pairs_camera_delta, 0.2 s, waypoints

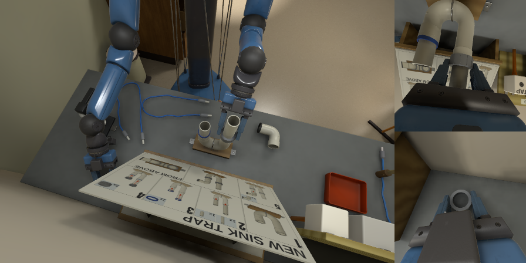R -329 190 722, 8 95 31, -99 10 -5, 49. L 100 5 627, -23 91 33, 95 28 -11, 50. Base. Camera 767, 0 -37 -93

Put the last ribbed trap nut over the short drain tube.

R: position x=+0 y=+0 z=+0 grip=-8 | L: position x=-1 y=+0 z=+1 rotation rx=-0.6 ry=+7.7 rz=+19.6 grip=-8 | base forward=+0 left=+0 turn_left=+0.0
